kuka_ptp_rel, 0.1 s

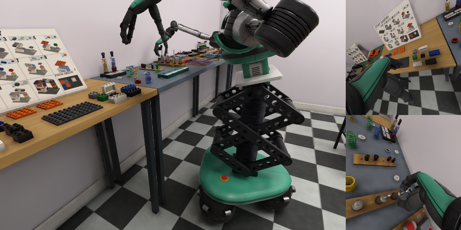R joints 67 60 -32 85 82 -76 -21, 612 -359 881, 0 0 -100, 83 56 0, 32, tips 15 23 124, 23 70 125, 6 70 125, -10 40 66, -22 39 59. L joints 120 114 -67 130 93 -89 27, 361 431 1021, -1 -1 -100, -98 -19 1, 96, tips 15 12 123, 21 -106 124, 4 -106 125, -13 -107 122, -28 -104 102. Torso joints 145. Base. Camera 90 1010 1042, 28 -87 -41, -95 -30 -3

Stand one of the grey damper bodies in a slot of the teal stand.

R: PTP_REL {A1 -0.24, A2 -0.02, A3 -0.03, A4 -0.08, A5 -0.03, A6 0.27, A7 -0.13}
R: GRIP(23.2)
R: SET_thumb({thumb_x 0.0, thumb_y 1.0, thumb_z 0.0})
R: SET_index({index_x 0.0, index_y -1.0, index_z 0.0})
R: SET_middle({middle_x 0.0, middle_y -1.0, middle_z 0.0})
